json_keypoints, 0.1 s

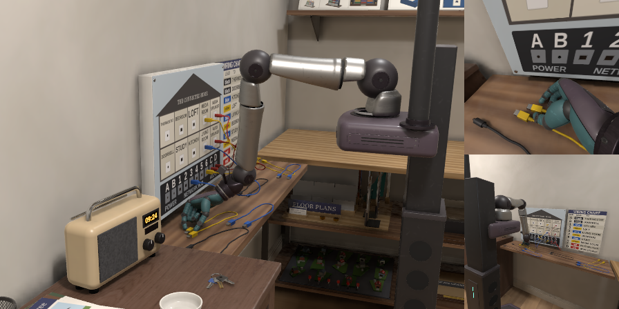R 576 172 15, 7 64 -76, 99 -12 0, 12, tips 15 28 125, 15 66 125, 6 43 74, -10 40 66, -21 39 59. Base. Camera -43 1598 624, 31 -92 -24, -95 -33 1
{"arm": {"points": [566.7, 95.4, 106.3, 560.0, 174.2, 14.7, 591.3, 170.5, 14.6], "thumb": [15.2, 28.1, 124.6], "index": [14.9, 65.9, 125.1], "middle": [6.2, 43.4, 74.1], "ring": [-9.8, 40.3, 66.0], "little": [-21.0, 39.3, 59.3]}, "base": [0.0, 0.0, 0.000]}

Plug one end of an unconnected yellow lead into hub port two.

{"arm": {"points": [566.6, 95.2, 106.3, 564.0, 173.6, 14.7, 587.2, 170.8, 14.6], "thumb": [15.2, 34.0, 124.6], "index": [15.9, 62.0, 126.0], "ring": [-9.9, 40.1, 65.8], "little": [-21.4, 39.2, 59.6]}}
